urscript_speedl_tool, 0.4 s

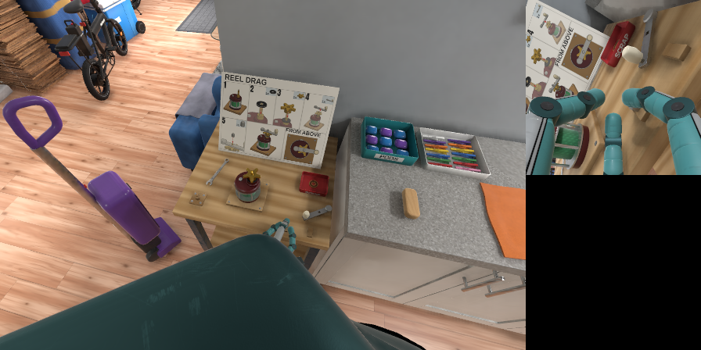R 69 702 312, 42 21 88, -9 98 -19, 21, tips 0 -19 153, 17 10 153, -16 9 153. Base. Head 66 54. Camera 751, 0 81 59, 100 0 0

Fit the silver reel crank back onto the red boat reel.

speedl(in_tool([0.000, -0.076, -0.016, 0.00, 0.00, 0.00]), a=5)
rq_move(217)
set_thumb([0.000, 0.000, 0.000])
set_index([0.000, 0.000, 0.000])
set_middle([0.000, 0.000, 0.000])
set_base([0.000, 0.000, 0.000])
set_head([0.00, 0.00])
